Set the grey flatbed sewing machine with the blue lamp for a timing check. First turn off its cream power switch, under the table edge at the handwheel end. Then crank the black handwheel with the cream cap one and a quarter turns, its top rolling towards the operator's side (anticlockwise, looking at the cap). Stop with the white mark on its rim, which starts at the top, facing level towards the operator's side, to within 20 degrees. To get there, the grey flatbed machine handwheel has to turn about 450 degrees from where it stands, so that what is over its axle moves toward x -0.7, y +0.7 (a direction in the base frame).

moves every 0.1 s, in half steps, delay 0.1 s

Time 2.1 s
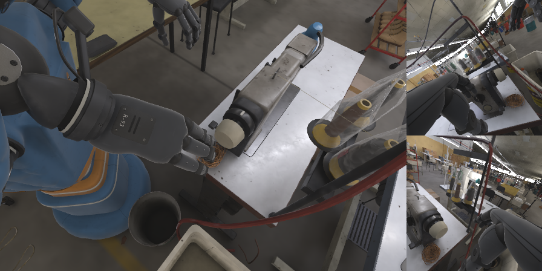C559 R502577293519593532594493466096t517487622i529606623m506607625r482607621e445564217 L496592377526595481415532542060t517493624i527417625m506416625r484417621e436567467

R537552518546540494500e510522496 L493612486502566452500t500491500i499507500m500507500r500505500e472600541
R533552516548538496500 L495614488506562448500t500491500i499505500m500505500r500505500e473584531
R531552515550536496500 L495614486511560443500t500497499i500503499r500503500
R529552517550532498500 L499616486515558441500t501485497i499511498m500506499
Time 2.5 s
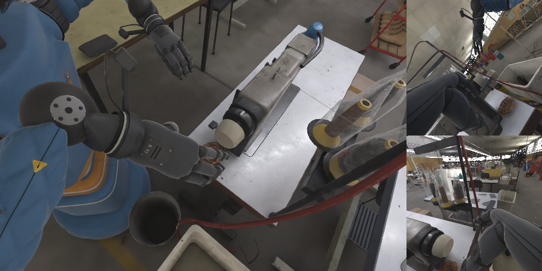C559 R511588297535576554579507439096t517487622i529606623m506607625r482607621e446569216 L496617373546582466462553575039t517481624i526426625m506426625r485426621e430589477

R527552515552530500500 L501614488519556439500t500498500i500501500m500502500
R523550515552526500500 L501612488525554435500t500491499i500504500m500503500
R519546513548522502500 L501604488527548437500t499505501i500496501m500498500
R515542511544516502500 L500594490525538443500m500499500
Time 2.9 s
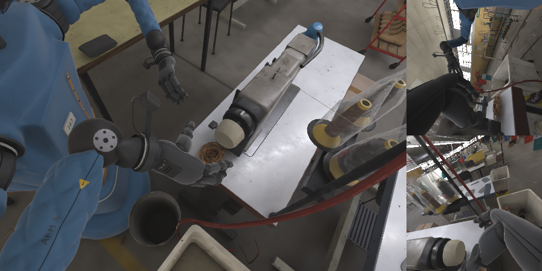C559 R518599301549551571565532431096t517487622i529606623m506607625r482607621e449578214 L497642370564561454522543587027t517474623i525431624m506429624r485428621e434595475

R508532510534510500500e500522494 L500570494520528455500
R502520508524506501500e500512496 L500546496515518469500i500498500
R502510506518504501500e508534498 L500532498511512477500e512508491
R502512504514504501500e514558499 L500530496511510479500e514516489
